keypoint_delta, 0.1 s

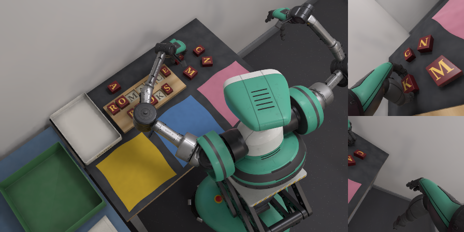R 406 1341 1078, 0 100 0, -47 0 88, 96, tips 15 -12 123, 21 106 124, 4 106 125, -13 107 122, -28 104 102. L -37 1494 1042, -14 98 13, -66 0 -75, 45, tips 15 -18 124, 24 -78 125, 6 -78 125, -10 -41 57, -21 -41 52. Base. Camera 1520, -3 90 44, 100 4 0

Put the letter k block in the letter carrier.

R500500500 L499485499510500512491500490t501483497i499509499m500508498r500499498l500499499
